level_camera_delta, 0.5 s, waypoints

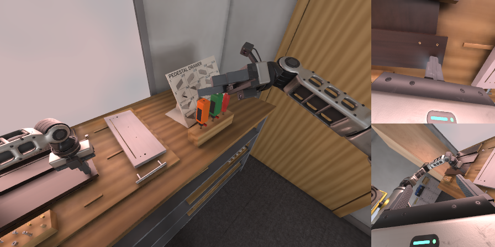R 54 161 312, -96 8 -25, -15 64 76, 110. L -374 489 288, 0 100 0, 84 0 54, 0. Base. Camera 541, 0 66 75, 100 0 0

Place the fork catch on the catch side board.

R500500500500500500501 L498475499504500500500 B500500500
